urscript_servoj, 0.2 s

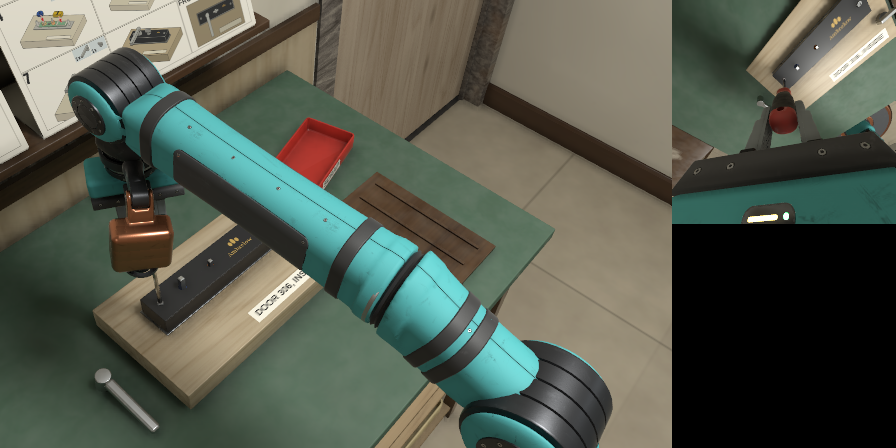R joints -9 18 65 0 97 -143, 815 119 262, 0 0 -100, -47 -88 0, 31. Base. Camera 250 427 992, 41 -52 -75, -72 -69 8
servoj([-0.1575, 0.3076, 1.1308, -0.0038, 1.6998, -2.4944])
rq_move(183)
set_base([0.000, 0.000, 0.0000])

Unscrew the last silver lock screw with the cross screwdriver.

servoj([-0.1550, 0.3079, 1.1271, 0.0015, 1.7038, -2.4853])
rq_move(205)
